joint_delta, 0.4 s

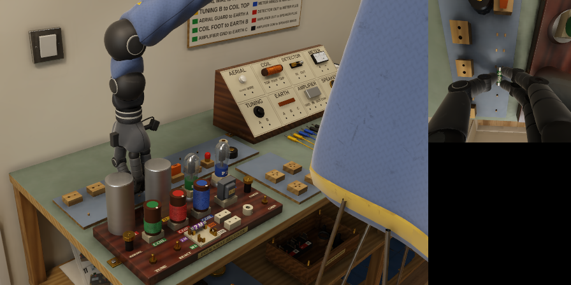R joints 90 5 -121 91 -59 -1 -4, 694 112 45, 0 0 -100, -100 -1 0, 4, tips 0 -15 177, 15 12 178, -15 12 178. Torso joints 859. Base. Camera -166 665 670, 65 -62 -44, -68 -73 4

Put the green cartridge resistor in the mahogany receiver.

R508503506507492506503496t500505499i500495498m500496499 B500500500
